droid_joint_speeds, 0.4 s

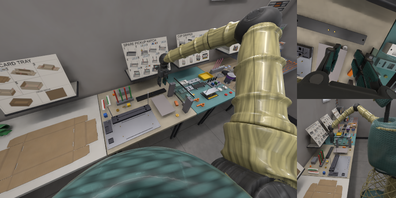R joints 120 32 33 90 122 54 21, 822 -276 167, 0 0 -100, 24 -97 0, 42. Torso joints 774. Base. Head -11 48. Camera 128 -15 760, 65 -13 -75, -19 -98 0

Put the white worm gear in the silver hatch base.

[-0.27, -0.09, -0.07, -0.09, -0.07, -0.26, 0.04, 0.62, -0.002, 0.000, 0.000, 0.000, 0.00, 0.00]
